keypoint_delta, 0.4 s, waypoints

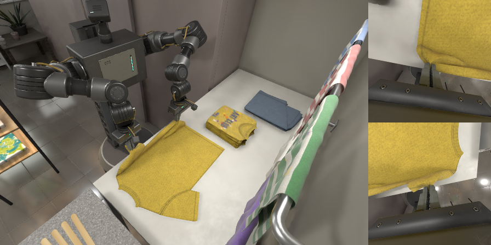R -208 701 524, 0 100 1, -64 0 -77, 4. L -8 754 762, -7 100 5, -64 -1 -77, 4. Base. Camera 1649, 3 72 70, 100 -4 0

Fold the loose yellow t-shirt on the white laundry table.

R538507467499501506493501499 L519503484495498509489498502 B500500500
